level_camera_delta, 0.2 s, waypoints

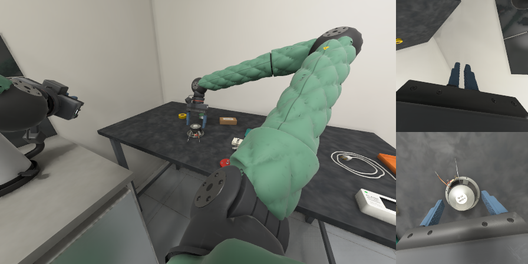R -12 323 687, -10 97 -23, -92 0 40, 88. L -392 100 402, -38 17 91, -78 -59 -22, 12. Camera 378, 0 48 88, 100 0 0

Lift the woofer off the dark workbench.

R500509498 L500500500500500500500
